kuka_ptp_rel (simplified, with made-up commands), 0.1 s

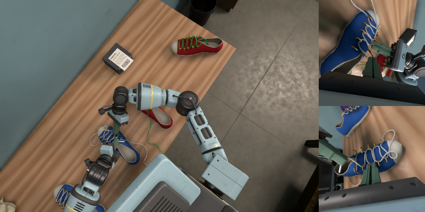R joints 107 36 -70 75 122 -83 -38, 565 -120 71, -27 71 -65, 89 -8 -45, 3. L joints 125 21 -87 103 82 -53 118, 521 -84 126, 23 -62 -75, 45 -61 65, 1. Torso joints 316. Base. Camera 350 -181 1175, 10 -16 -98, -80 -60 1

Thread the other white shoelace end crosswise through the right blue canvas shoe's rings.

R: PTP_REL {A1 0.04, A2 0.03, A3 0.02, A4 0.05, A5 0.01, A6 -0.01, A7 0.04}
R: GRIP(0.3)
L: PTP_REL {A1 0.40, A2 1.50, A3 -0.63, A4 1.29, A5 -0.33, A6 1.08, A7 1.27}
L: GRIP(0.1)
